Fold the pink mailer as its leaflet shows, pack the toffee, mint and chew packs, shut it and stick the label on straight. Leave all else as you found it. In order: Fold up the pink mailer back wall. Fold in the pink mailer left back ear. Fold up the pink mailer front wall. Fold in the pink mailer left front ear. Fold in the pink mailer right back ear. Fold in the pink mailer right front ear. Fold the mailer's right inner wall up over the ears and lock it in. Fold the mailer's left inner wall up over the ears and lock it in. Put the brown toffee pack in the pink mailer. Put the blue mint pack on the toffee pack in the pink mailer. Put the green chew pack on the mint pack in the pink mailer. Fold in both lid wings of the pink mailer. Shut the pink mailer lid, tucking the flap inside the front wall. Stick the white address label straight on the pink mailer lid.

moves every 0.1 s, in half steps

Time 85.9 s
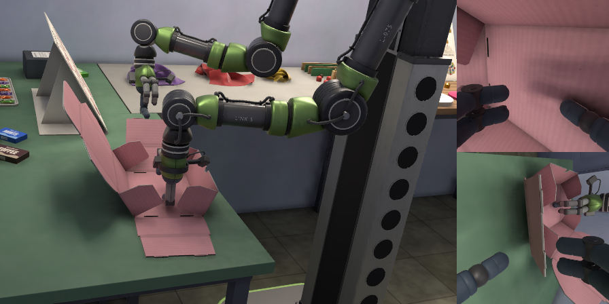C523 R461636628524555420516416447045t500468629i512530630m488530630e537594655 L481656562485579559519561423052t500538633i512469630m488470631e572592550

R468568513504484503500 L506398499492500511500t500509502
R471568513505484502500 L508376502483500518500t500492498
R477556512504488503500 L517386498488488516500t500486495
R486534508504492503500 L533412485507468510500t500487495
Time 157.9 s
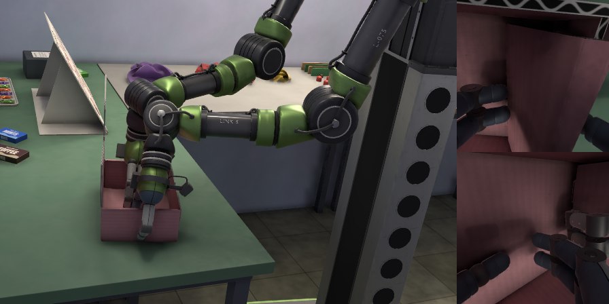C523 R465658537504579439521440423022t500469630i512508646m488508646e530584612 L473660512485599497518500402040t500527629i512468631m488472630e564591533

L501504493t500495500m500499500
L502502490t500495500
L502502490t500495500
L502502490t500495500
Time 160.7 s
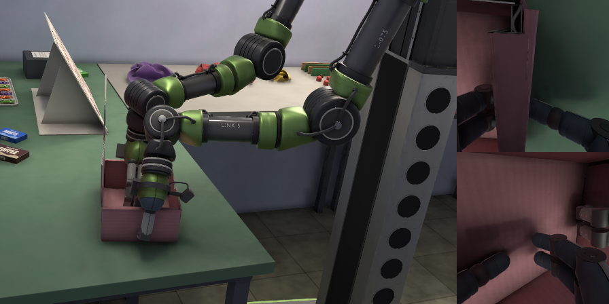C523 R465658537504580440520440422022t500469630i512508646m488508646e530584613 L474661507485599497518500402004t500502627i512480629m488480629e564591532

Lt500488493i500506498m500506498
hold
L498498505t500488492
L500502504
L499504503
L499506503
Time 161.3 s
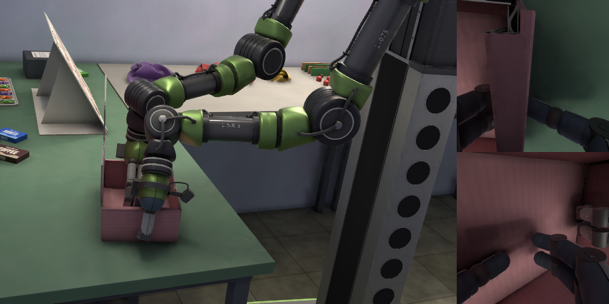C523 R465658537504580440521440422022t500469630i512508646m488508646e530584612 L474661507485599497518500402004t500501628i512480629m488480629e564591532

L499508503
hold
hold
hold
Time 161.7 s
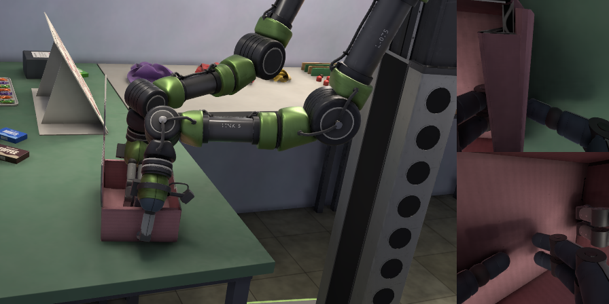C523 R465658537504580439521440423022t500469630i512508646m488508646e530584612 L474661506485599497518500402004t500500627i512479629m488479629e564591532

Lt500495497i500504499m500504499
Lt500500501i500501500m500501500
Lt500502500i500499500m500499500
Lt500503500i500497500m500497500
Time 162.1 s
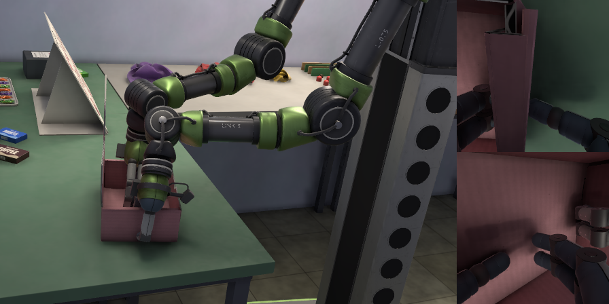C523 R465658537504580439521440423022t500469630i512508646m488508646e530584612 L474662507485599498518500402007t500503628i512479629m488479629e564591532

Lt500503499i500496500m500496500
Lt500512500i500492500m500492500
Lt500518501i500492501m500492501
Lt500519501i500496501m500496501
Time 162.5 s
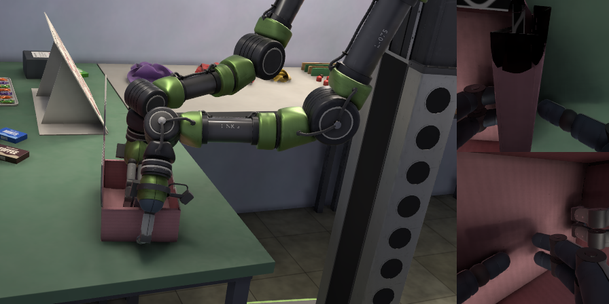C523 R465658537504580439520440423022t500469630i512508646m488508646e530584612 L474662507485599497518500402029t500517628i512471630m488471630e564591532

Lt500511501i500501501m500501501
Li500504501m500504501
Lt500501501m500506500
Li500503500m500505500
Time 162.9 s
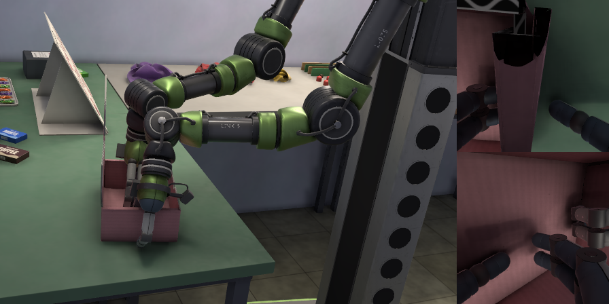C523 R465658537504579439520440423022t500469630i512508646m488508646e530584612 L474662507485599497518500402033t500524629i512474631m488475631e564591532

hold
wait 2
L500498500
L499496503
L498494505
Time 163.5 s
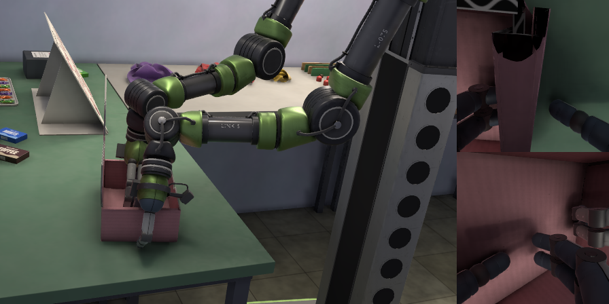C523 R465658537504580439520440423022t500469630i512508646m488508646e530584612 L474662507485599497518500402031t500524630i512475630m488477630e564591532

L499494507i500502500
L499494507
hold
L500496504
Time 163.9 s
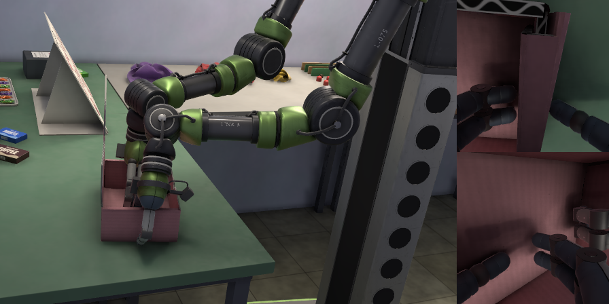C523 R465658537504580439520440423022t500469630i512508646m488508646e530584612 L474661508485599497518500402030t500524630i512476630m488477630e564591532

hold
hold
L500500500
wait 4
L501500497
hold
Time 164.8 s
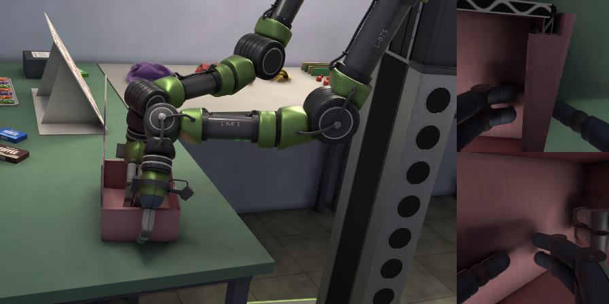C523 R465658537504580439520440423022t500469630i512508646m488508646e530584612 L474661508485599497518500402030t500524630i512477630m488477630e564591532

hold
hold
L500482504t500504500i500496500m500495500
L499462507t500507500i500493500m500492500
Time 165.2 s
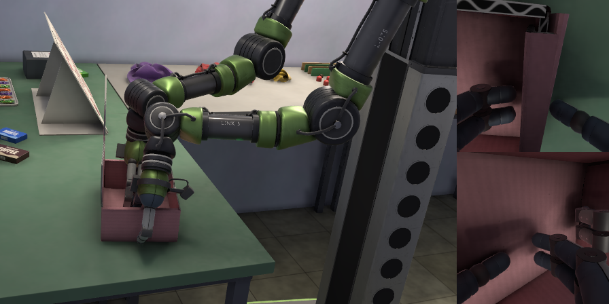C523 R465658537504580439520440423022t500469630i512508646m488508646e530584612 L474659508485599497518500402034t500526630i512475630m488475630e564591532

L499438507501500497500m500493500
L499424503501500493500t500504500
L501418493502500492500
L504422482505500493500
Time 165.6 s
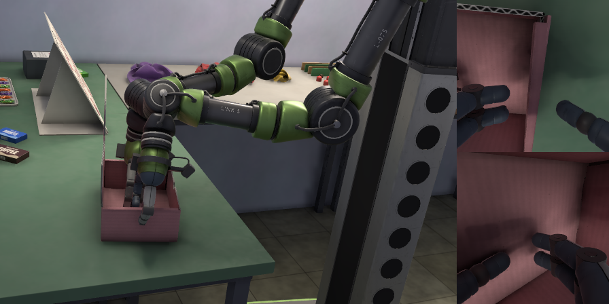C523 R465658537504579439520440423022t500469630i512508646m488508646e530584612 L474647508488599498518500402045t500531630i512470630m488470631e564591533

L506444465517502493500
L508470455529502496500
L507500462528502497500
L504518478
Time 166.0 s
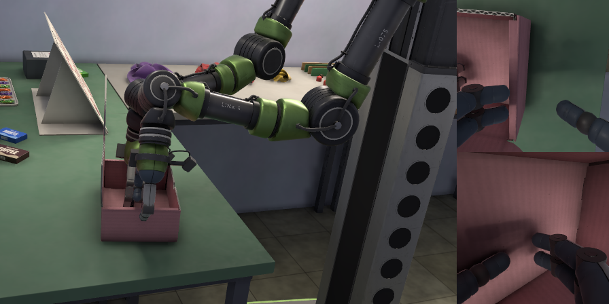C523 R465658537504580439520440423022t500469630i512508646m488508646e530584612 L475643503490599511517513402045t500531630i512470630m488469631e562591529

L502526492
L502526499
L500522500
L500520500
